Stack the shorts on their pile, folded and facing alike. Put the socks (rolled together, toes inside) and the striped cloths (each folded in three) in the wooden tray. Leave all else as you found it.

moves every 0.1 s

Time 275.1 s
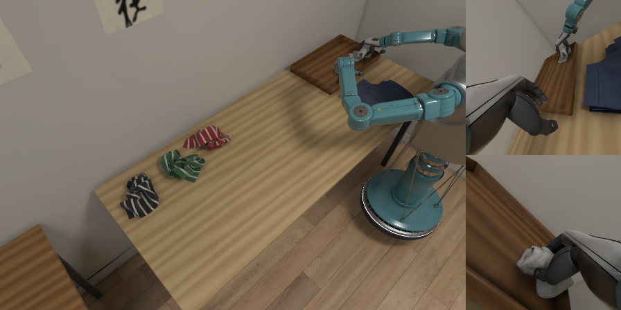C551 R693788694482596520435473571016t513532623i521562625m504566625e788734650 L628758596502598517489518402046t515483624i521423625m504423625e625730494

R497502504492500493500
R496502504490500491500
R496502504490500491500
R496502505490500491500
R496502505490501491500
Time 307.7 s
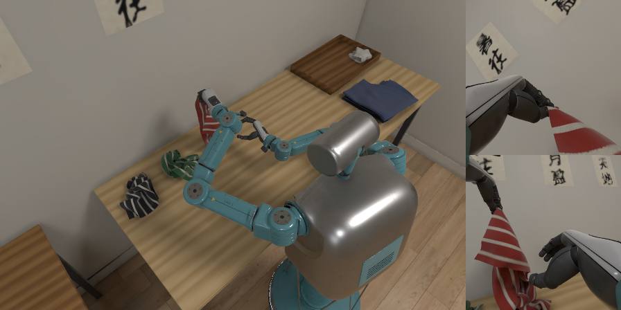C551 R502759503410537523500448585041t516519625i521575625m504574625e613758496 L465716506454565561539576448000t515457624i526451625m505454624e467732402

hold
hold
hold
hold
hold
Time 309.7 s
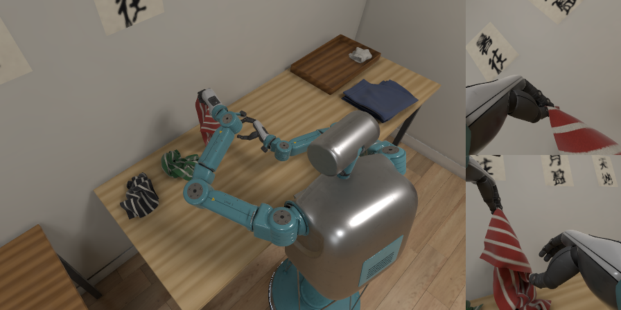C551 R502759503410537523500448585041t516519625i521575625m504574625e613758496 L465716506454565561539576448000t515457624i526451625m505454624e467732402

hold
hold
hold
R500501500e500496500 L500501501
Re500494498 Le502498498
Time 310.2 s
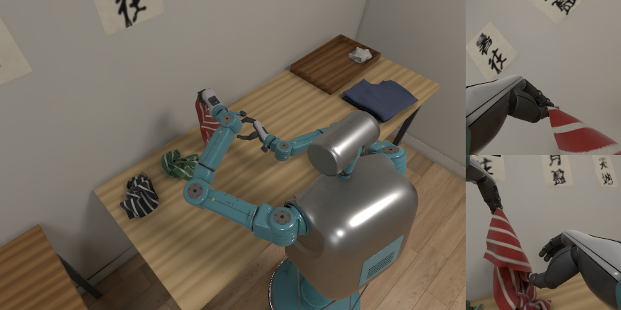C551 R502759503410537523500447585041t516519625i521575625m504574625e613757496 L465716507454565561539576448000t515457624i526451625m505454624e467732402

Re501493495 L500501500e502495497
R500501500e502492493 Le503494495
Re502490492 Le504492494
Re502488491 Le504490494
Re502487490 Le505489494
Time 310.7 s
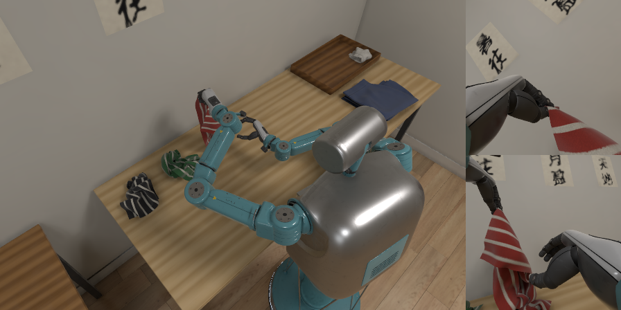C551 R502759503410537523500447585041t516519625i521575625m504574625e614752492 L465716506454565561539576449000t515457624i526451625m505454624e469728400

Re501486489 Le506489494
Re501485488 Le506488494
Re500485488 Le506488494
Re500485488 Le506488494
Re499485489 Le506488495
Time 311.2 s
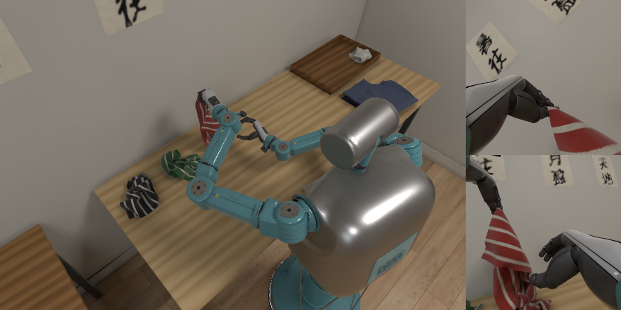C551 R502759503410537523500447585041t516519625i521575625m504574625e615745486 L465716507454565561539576448000t515457624i526451625m505454624e472722397

R500500500e499486490 Le505488495
R500500499e499488491 L500500500e505490496
Re499490492 L500499500e504492497
Re499492494 Le503493498
R500499500 L500499500
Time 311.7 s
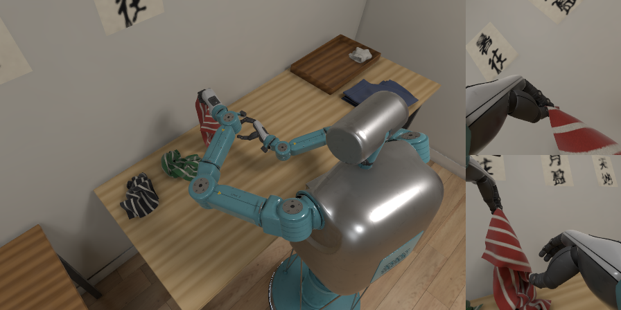C551 R502759503410537523500447585041t516519625i521575625m504574625e614738482 L465716506454565561539576448000t515457624i526451625m505454624e475717395

Re499497498 Le501497499
hold
hold
hold
hold
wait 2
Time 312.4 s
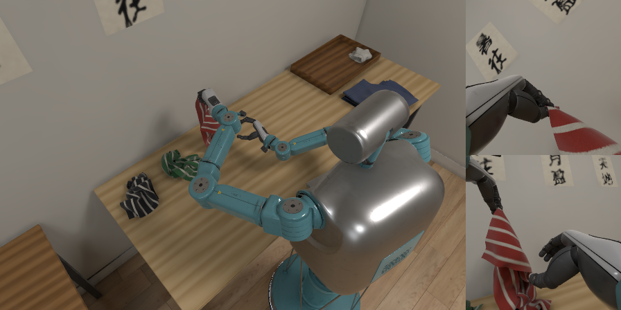C551 R502759503410537523500448585041t516519625i521575625m504574625e614738481 L465716507454565561539576448000t515457624i526451625m505454624e475716395

hold
hold
R512500502500497500500e517503505 L505502494499496499500
R524501503499493499500e534505509 L509504488498493498500
R531501504499492499500e541506509 L512505486497492497500
R530500504499492499500e540504507 L511505487496492497500
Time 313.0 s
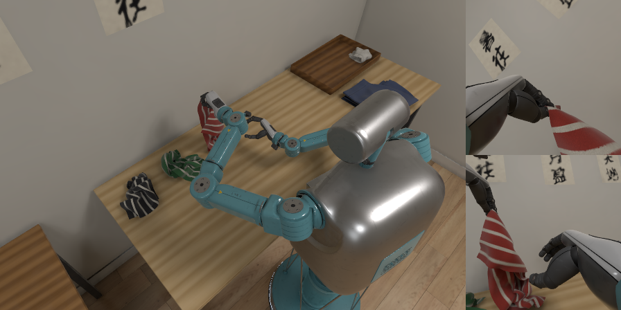C551 R510759504409538516494448585041t516519625i521575625m504574625e625739484 L468717503451567556545574450000t515457624i526451625m505454624e475717395

R529501503499492498500e539500507 L510506487496492497500
R529501503499491498500e538499505 L511505487496492497500
R530500504499491499500e538500502 L512505486497492497500
R529501504499492499500e537501499 L512505487497492497500
R526502503499492499500e533501497 L513507490497492497500
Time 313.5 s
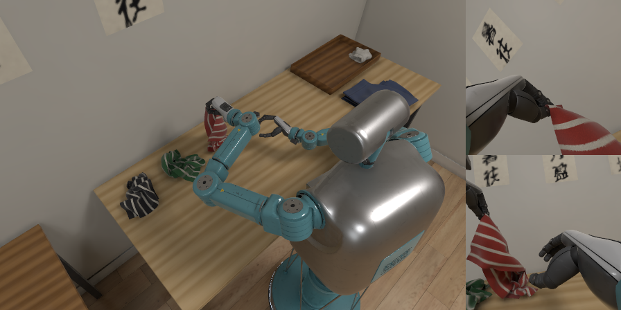C551 R527760505409541500478451584041t515519625i521575625m504574625e645740486 L474721494448574543557568453000t515457624i526451625m505454624e478718398

R524503502499492499500e530502495 L515508494497492497500
R523503502499492498500e528502494 L516508496497492497500
R523502502499491498500e526503492 L517508496498491497500
R523502502499491499500e524504490 L517508496498491497500
R523503502499492499500e522505489 L517508496498491497500i493513494
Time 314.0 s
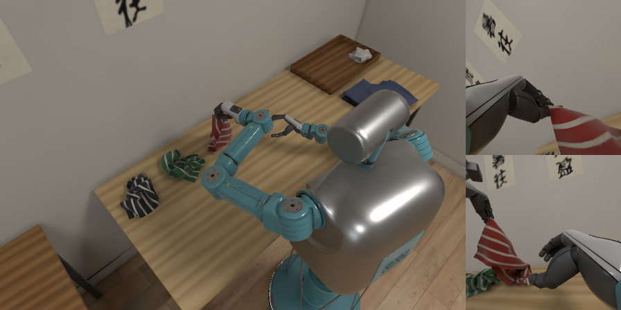C551 R539761506411544486464453580041t515519625i521575625m504574625e659741483 L483725492447578532567562460000t515457624i526451625m505454624e484720406

R522503502499492499500e520507487 L516508496498492497500
R521503502499492498500e518508486 L516509497498492497500i496515493
R518503500499494499500e513508487 L517507498498492497500t505480492
R513502498500496500500e509508489 L520506502499493498500e523508517
R510503498500497500500e507508490 L523505506500494498500e541533516
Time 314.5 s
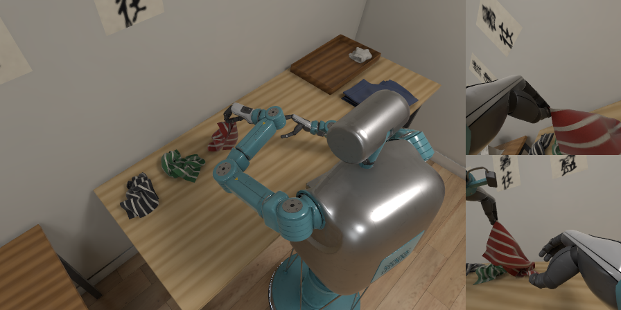C551 R548763506414545476454454576041t515519625i521575625m504574625e668744477 L492729491447581523575558469000t514459624i516447626m505455623e493722414

R510503498500497500500e506507491 L521506504499493498500e549540513
R510503498500497500500e505506491 L520508502498492498500e548531511
R510502498500497500500e505505491 L520506503499492498500e544519510
R510503498500497500500e505505491 L521506504499493498500e541513510
R509503498500497500500e505505492 L519505504500493498500e536507508
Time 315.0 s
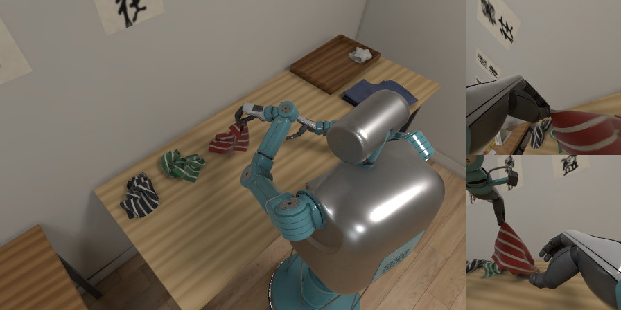C551 R554764505416545471450454574041t515519625i521575625m504574625e671747472 L503733493448584514582554478000t514458624i517447626m505455623e517736421

R506502498e503503495 L512504502e522504505
Re501501498 L505502500
L500500500500500501500
hold
hold
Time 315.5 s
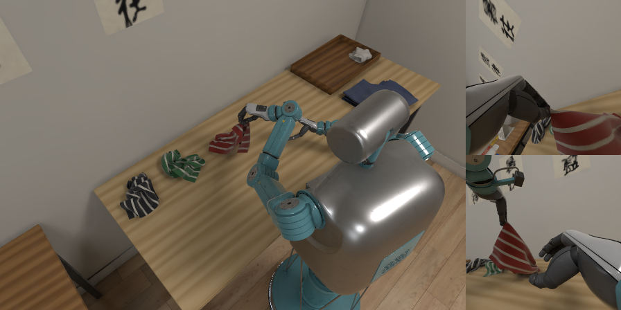C551 R555765504416546470449454573041t515519625i521575625m504574625e672748471 L506733493448584513582554480000t514458624i517447626m505455623e523737422

hold
hold
hold
hold
hold
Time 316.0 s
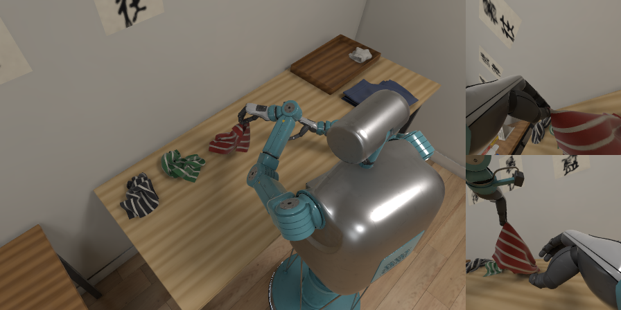C551 R555765504416546470449454573041t515519625i521575625m504574625e672748471 L505733493448584513582554480000t514458624i517447626m505455623e523737422

hold
hold
hold
hold
hold
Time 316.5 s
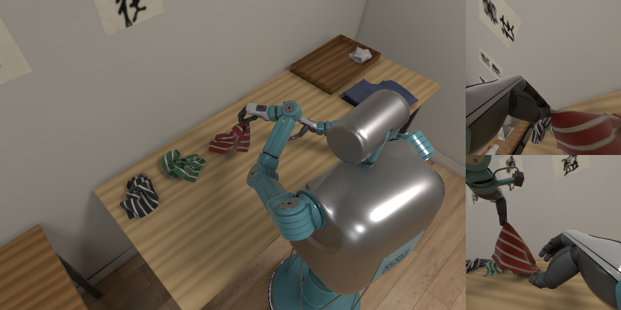C551 R555765504416546470449454573041t515519625i521575625m504574625e672748471 L505733493448584513582554480000t514458624i517447626m505455623e523737422

hold
hold
R497495497505505503500t500499500i500501500m500501500 L500494500500501500500
R495491493510509506500t500498500i500502500m500503500 L500489501500502500500
R494489490512511507500 L500486501500503500500
R495489491512512507500t500498500i500502500 L501486501500503500500
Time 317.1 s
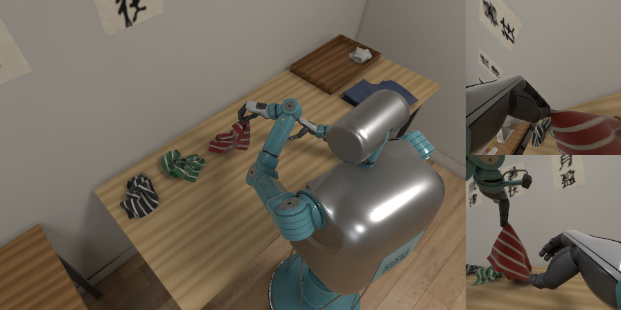C551 R553761502411542484460443572044t515518625i521576625m504577625e671754464 L505730494448584514581554478000t514458624i517447626m505455623e522736423

R495489491512512507500t500497500i500502500m500502500 L501487501500503500500
R494489491512511507500i500502500 L501487501
R494488491512511507500t500497500i500503500m500503500 L500486501500502500500
R494489491512512507500 L500486501500503500500
R494490491512512507500t500497500i500503500m500503500 L500486501500503500500
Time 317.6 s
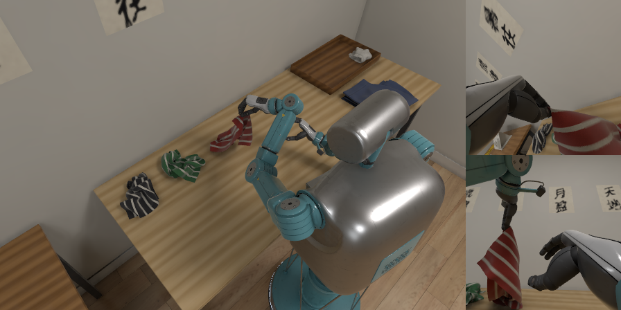C551 R550755499406531512483425564051t515514625i521580625m504580625e658769439 L506722494449584517580554474000t514458624i517447626m505455623e521733424

R494491492511511507500 L500487501500503500500
R497494495507507504500e468504466 L500492501
R499497499502503502500e502500500
Re516499514
Re513499513
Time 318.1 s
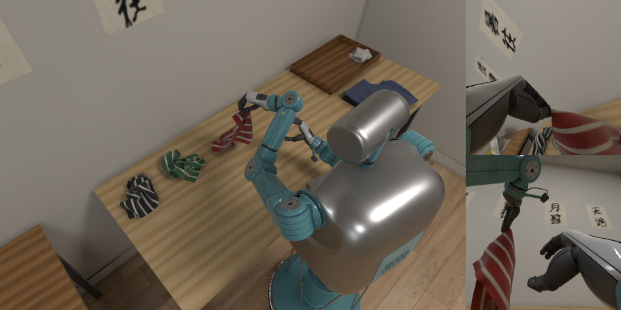C551 R549752498406523525495418557054t515512625i521581625m504582625e647772424 L506719495449584518580554472000t514458624i517447626m505455623e521731425

R499500499e511499511
Re509499510
Re508499509
hold
Re506499506
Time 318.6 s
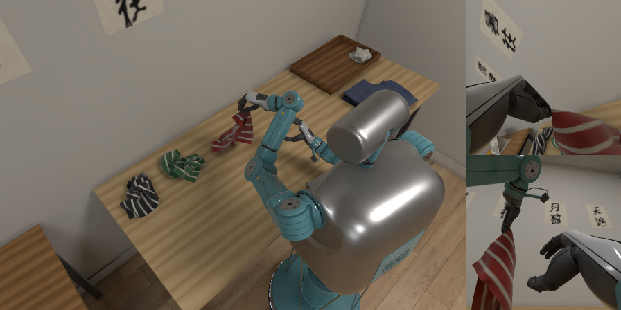C551 R549752497406523525495418557054t515512625i521581625m504582625e651772429 L506719495449584518580554472000t514458624i517447626m505455623e520731425

hold
Re506498507
hold
Re505498507
hold
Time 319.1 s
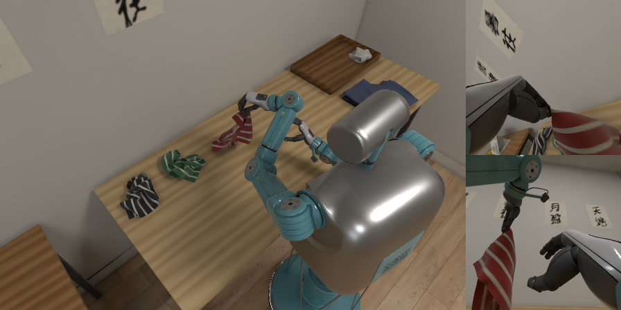C551 R549752497406523525495418557054t515512625i521581625m504582625e653771432 L506719495449584518580554472000t514458624i517447626m505455623e521731425

Re506499507
Re506498508
Re506498509
R500500500501501500500t500499500i500501500m500501500e505498507
R498497497505504502500e497501498 L500495500500501500500
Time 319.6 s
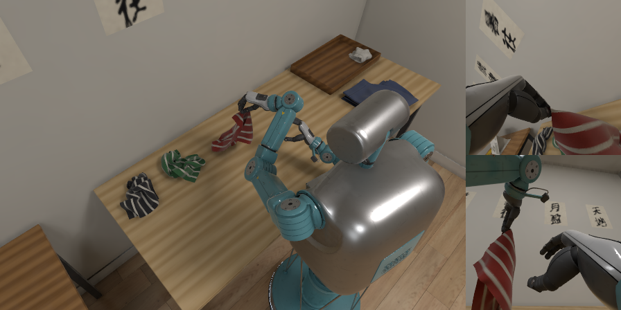C551 R549752497406523525495418557055t515512625i521582625m504582625e656770436 L506719495449584518580554472000t514458624i517447626m505455623e520731425

R495492494509509505500t500498500i500502500m500502500 L500489500500502500500
R493490491511511507500t500498500i500502500m500502500 L500487500500503500500
R493491491512511507500t500498500i500502500m500502500e482504488 L500487501500503500500
R492492491513509505500e485502496 L500486502500503499500
R489493490513507504500t500498500i500502500m500501500e486501501 L501485502500503499500
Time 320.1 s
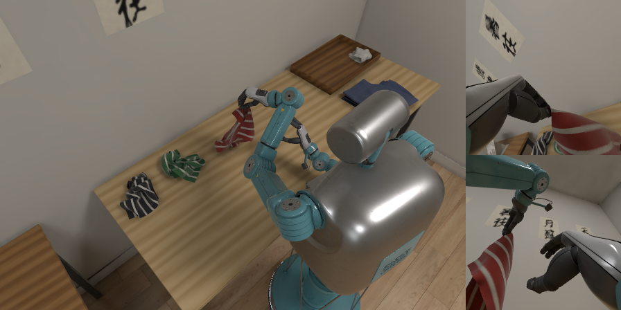C551 R546747494410506544513409539059t515510625i521584625m504584625e648772430 L506713495451585520578553468000t514458624i517447626m505455623e520728426

R488493489513506504500i500501500 L501485501500503499500e496489503
R487494489514505504500i500501500m500501500 L500485501500503499500e495489503
R487494489514505504500 L500485502500504500500e496489504
R488494490514505503500t500499499i500501500m500502500 L501486502499504500500e497490503
R488494489514505503500 L500485502499504499500e497490503
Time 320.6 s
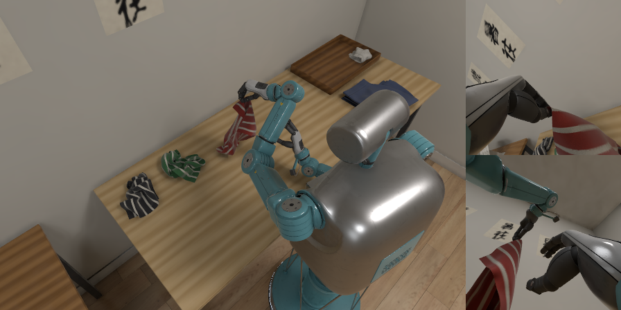C551 R540743488416487552522403513062t515508625i521585625m504585625e640772432 L506705496453585523577552463000t514458624i517447626m505455623e518723428

R488493489514505504500t500499500i500501500 L500485501500504499500e497489503
R487494489514505504500i500501500 L500485501500504499500e497489503
R487494489513505504500t500499500i500501500m500501500 L500485501500503499500e497489503
R487494490513505503500i500501500 L501485502500503499500e497488503
R488494491513505503500 L501486502500504500500e496488502
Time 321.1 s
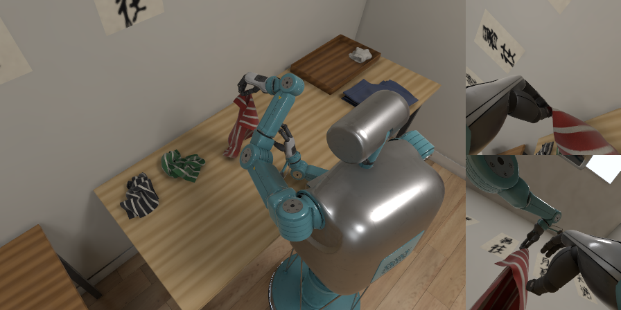C551 R534739483423468555529405486065t515507624i521587625m504587625e630771435 L507697497456586525575551458000t514458624i517447626m505455623e516717430

R492496494509503502500 L500490501
R497499497 L500496500
hold
R500500500500500500500
R500500500
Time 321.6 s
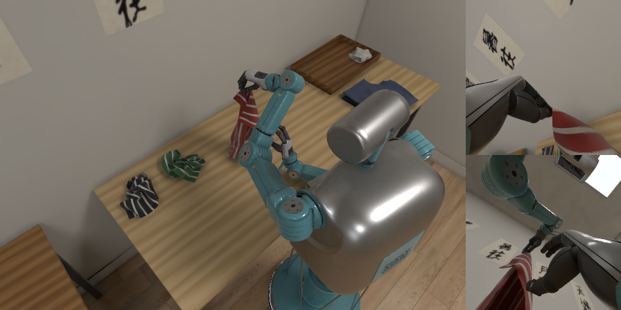C551 R532738481425462554531407478065t515507624i521587625m504587625e626770437 L507694497456586526574551456000t514458624i517447626m505455623e515715430

hold
hold
hold
hold
hold
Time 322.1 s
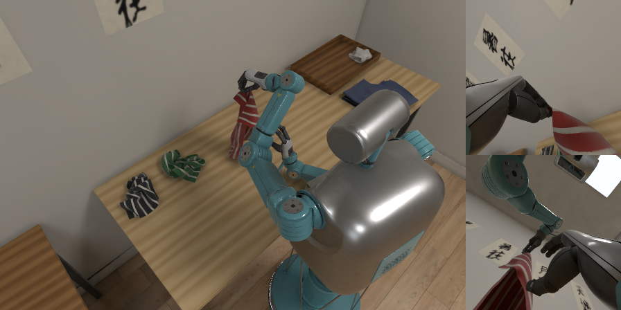C551 R532738481425462554531407478065t515507624i521587625m504587625e626770437 L507694497456586526574551456000t514458624i517447626m505455623e515715430

hold
hold
hold
hold
hold
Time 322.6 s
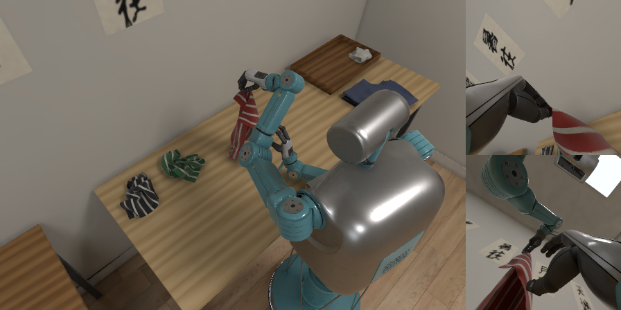C551 R532738481425462554531407478065t515507624i521587625m504587625e626770437 L507694497456586526574551456000t514458624i517447626m505455623e515715430

hold
hold
hold
hold
hold
hold
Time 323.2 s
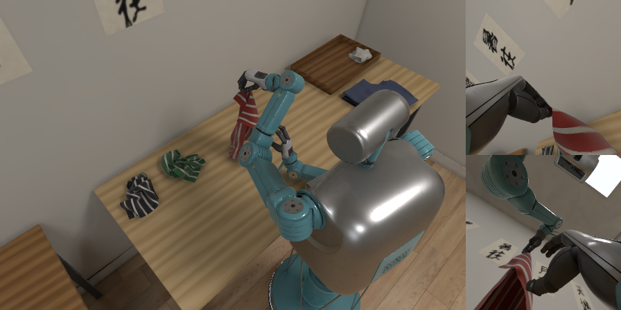C551 R532738481425462554531407478065t515507624i521587625m504587625e626770437 L507694497456586526574551456000t514458624i517447626m505455623e515715430

hold
hold
hold
hold
R494500498504506496500t500502500i500499500e499499505
R489499496509511492500t500503500i500497500m500497500e497499506
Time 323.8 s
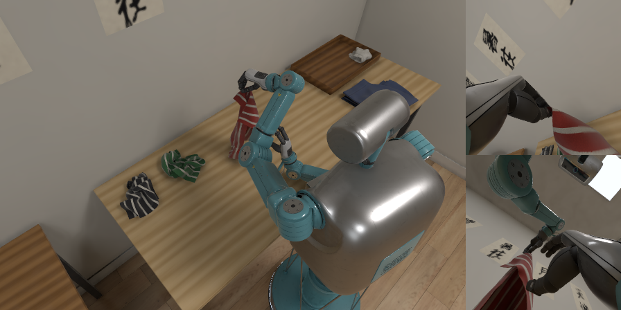C551 R530738480426463557526407473065t515507624i521587625m504587625e626770437 L507694497456586526574551456000t514458624i517447626m505455623e515715430

R487499495512513491500t500504500m500499500e496499505
R486500494512513491500t501508500i500495500m500497500e496498506
R486500495511513491500t500501500i500499500m500500501e496498504
R487500495511513490500t500504500i500497500m500498500e496498504
R487500495512513490500t500500501m500498500e497497507
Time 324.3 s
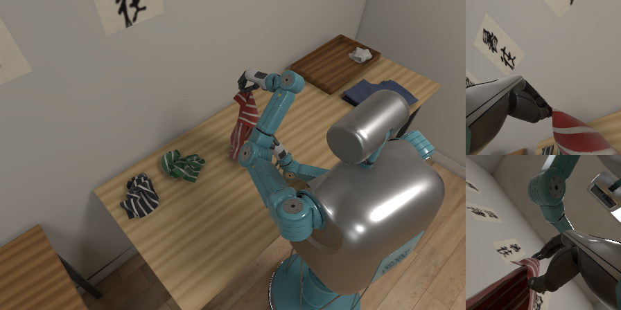C551 R524737478435461565501414450055t515513624i521582625m504585625e624769440 L507694497456586526574551456000t514458624i517447626m505455623e515715430

R487500495512513490500t500501500m500499500e497497507
R486501495511513491500t500506500i500496500m500498500e496498506
R486500494511513491500t500503500m500495500e495498504
R486500495511513491500e496498505
R487499495511513490500t500501500i500497500m500495500e496497506
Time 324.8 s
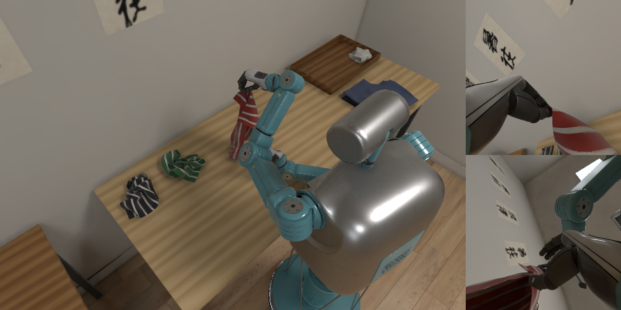C551 R517737475445456571474428436047t515516625i521578625m504579625e621767443 L507694497456586526574551456000t514458624i517447626m505455623e515715430

R487500495512513490500i500499500m501500500e496496507
R487500495512513491500t500506500i500496500m500499500e495496507
R486500495511513491500t500502500i500498500m500496500e493497506
R486500497510512491500t500503500i500497500m500498500e493496506
R488497503507507494500t500499500i500499500m500498500e492493510
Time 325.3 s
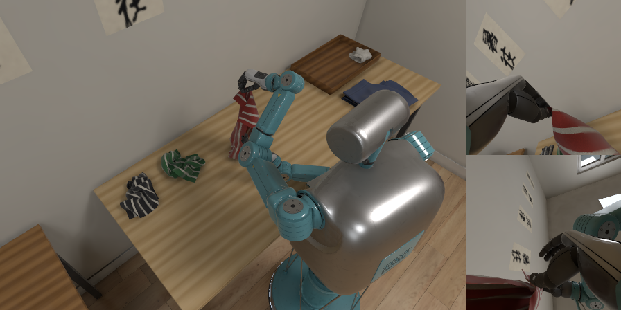C551 R510737473454450573449448432040t515520624i521574625m504576625e618765446 L507694497456586526574551456000t514458624i517447626m505455623e515715430

R490496510m500499500e491491515
R490494514i500501500e490490517
R490494515m500499500e490489517
R490494515e489488517
R491493514e490488516
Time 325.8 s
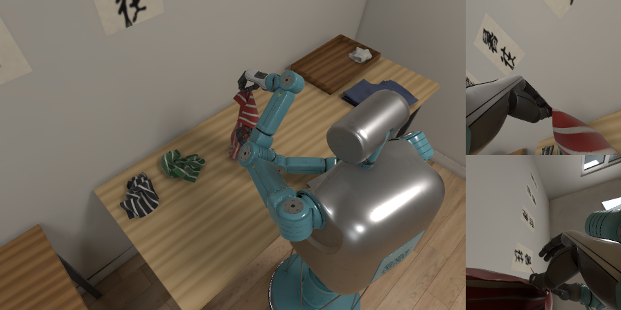C551 R505734480454449573448449431041t515519625i521575625m504575625e613760454 L507694497456586526574551456000t514458624i517447626m505455623e515715430

R494491510e494491512
R497488504e499495508
R500486501e501498505
R500486501e502499504
R500486502e501499503
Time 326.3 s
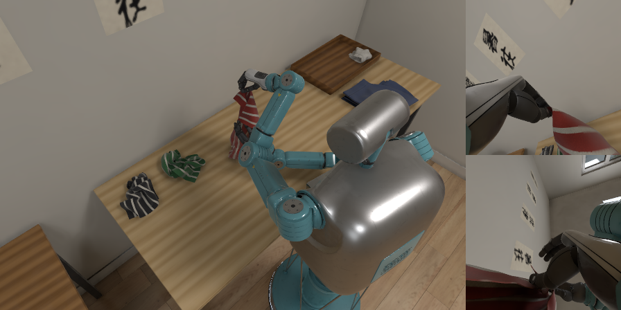C551 R503727482454450573448449432041t515519625i521575625m504575625e612757458 L507695497456586526574551456000t514458624i517447626m505455623e515715430

R500486501e501499502
R500491501e501499501
Re500500501
R500500500
hold
hold
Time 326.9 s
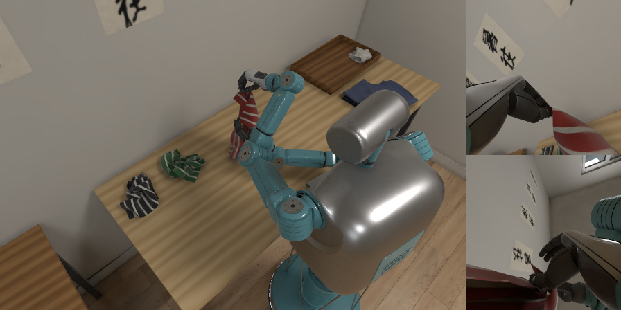C551 R503724483454450573448449432041t515519625i521575625m504575625e612757459 L507694497456586526574551456000t514458624i517447626m505455623e515715430

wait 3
R500501501500501500500t500503500i500497500m500497500
R501501501i500498500m500499500
R501501501t500510498i500494499m500497499
R501501501t500504500i500496500m500496500
R501501501t500504500i500496500m500496500
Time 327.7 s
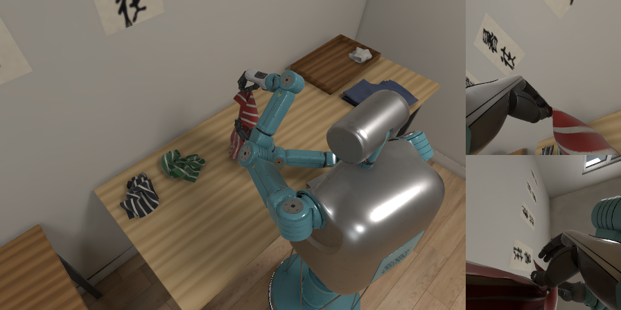C551 R504725483454450573447449432030t515526624i521569625m504571625e612757459 L507694497456586526574551456000t514458624i517447626m505455623e515715430

R501501501i500497501m500496501
R501501501t500503500i500496500m500496500
R501501502t500503500i500495500m500495500
Rt500504500i500494500m500495500
R501500501t500504500i500495500m500495500
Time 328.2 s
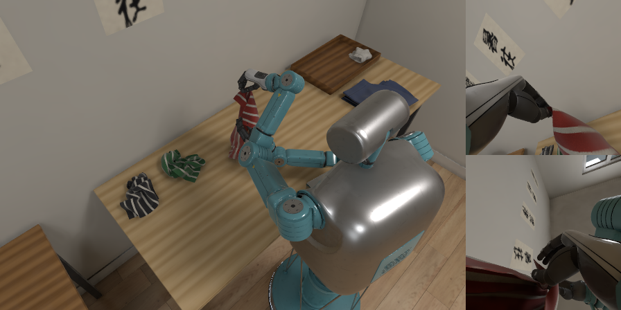C551 R504725484454450573447449432020t516529624i521563625m504565625e612757459 L507694497456586526574551456000t514458624i517447626m505455623e515715430

R501500501t499504500i500495500m500495500
R501501501t499504500i500495500m500495500
R501501501t500504500m500495500
R501501501t500504500i500495500m500495500
Rt500504500i500494500m500495500
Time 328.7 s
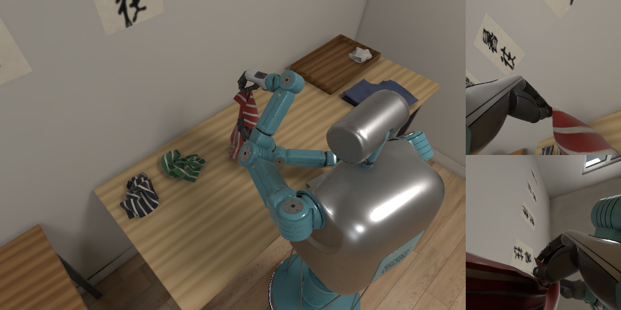C551 R505725484454450573447449432007t515535624i521557626m504557625e613757460 L507694497456586526574551456000t514458624i517447626m505455623e515715430

R501501501t500504500i500494500m500495500
Rt500504500i500493499m500495500
Rt500504500i500494498m500495500
Rt500505500m500494500
Rt500505499i500497499m500497499
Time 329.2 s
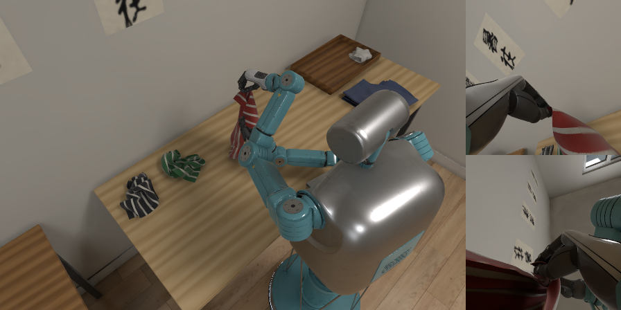C551 R505726485454450573447449432000t515537625i522550626m504550626e613757460 L507694497456586526574551456000t514458624i517447626m505455623e515715430

Rt501511497i499492498m500497498
Rt502519493i498487495m500494496
Rt503523491i497484493m500493496
Rt503523491m501492496
hold
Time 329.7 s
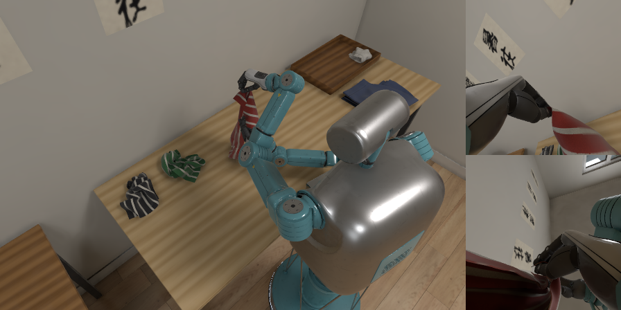C551 R505726485454450573447449432000t514539625i524546624m504549625e613757460 L507694497456586526574551456000t514458624i517447626m505455623e515715430

hold
Ri494489495
hold
hold
hold
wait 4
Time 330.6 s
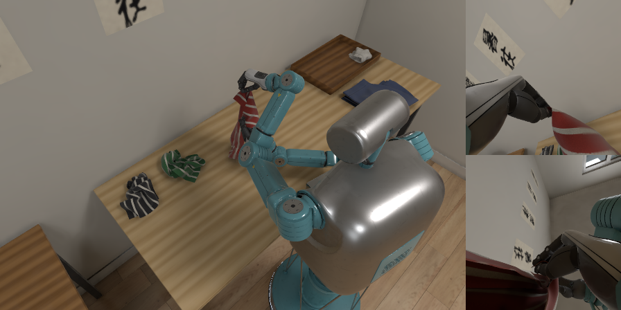C551 R505726485454450573447449432000t514539625i525545624m505549625e613757460 L507694497456586526574551456000t514458624i517447626m505455623e515715430

R502498497494496503500 L496501501500501500500
R504496495488493506500 L493501503500502501500e490500496
R505495494486492507500 L491501503501503501500e486499495
R505495494486492508500 L490501503501503501500e486500494
R505495495485491508500 L491502503501503501500e487501494
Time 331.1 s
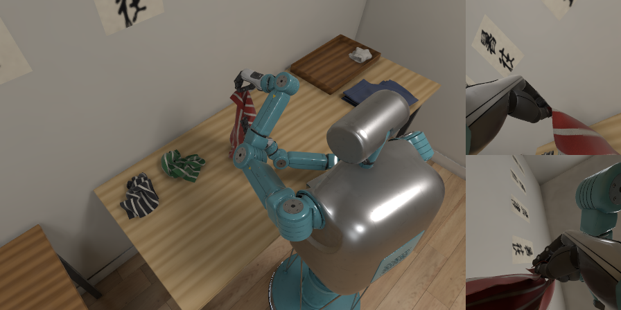C551 R507724482450461577462430439000t514539625i525545624m505549625e614759457 L503695499456585529571553454000t514458624i517447626m505455623e511715428

R505495495485491507500 L491502503501503502500e488500495
R504495494486492507500 L491501503501503502500e487500494
R504495495486492507500 L491501503501503501500e488500494
R504494498485492506500 L490501504501504501500e490501495
R505493502484492505500 L490501504501504501500
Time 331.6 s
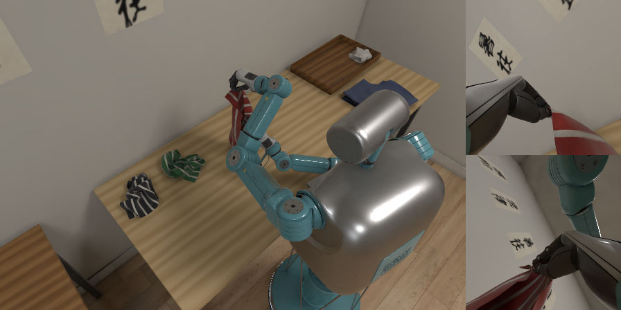C551 R509722481441476577479412457000t514539625i525545624m505549625e615761453 L498696501455583533567555451000t514458624i517447626m505455623e505715425

R505492504484492504500 L490500504501503501500
R504492504484492503500 L490500503501503501500
R504492504484493503500e502504492 L490500503501503501500
R504492504484493503500e502502496 L490500503501504501500
R504492504484492503500e503501499 L490500504501504501500
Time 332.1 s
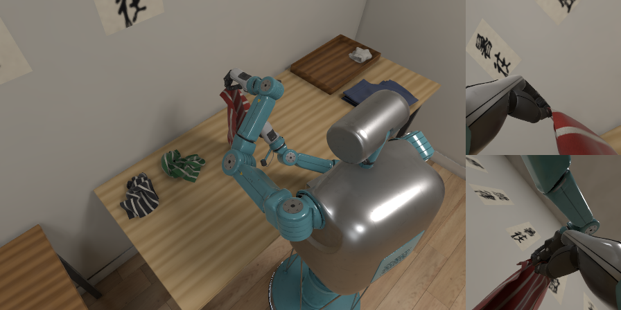C551 R511718483431495572488402483000t514539625i525545624m505549626e617764450 L492696502456582537563557447000t514459624i517447626m505455623e501717423

R504492504484492504500e503501501 L490500504501503501500
R504492505483493504500e502500502 L490500503501503501500
R505492507484493502500e503499505 L490500503501503501500
R507490512488492497500e509496516 L493500502502503502500
R511487518492491493500e516490533 L495499501
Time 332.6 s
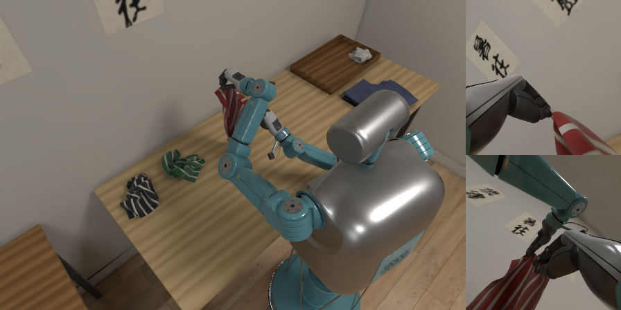C551 R513714487422513561489401507000t514539625i525545624m505549626e619763453 L488696504456580541558560446000t514459624i517447626m505455623e498718420

R512485521493490491500e522480549 L496499501502501502500
R512486522493489490500 L496498500502501502500
R511487522493489489500 L496499500502501502500
R511487521493490490500 L496498500501501502500
R511487520494490490500e527453545 L496499500501501501500
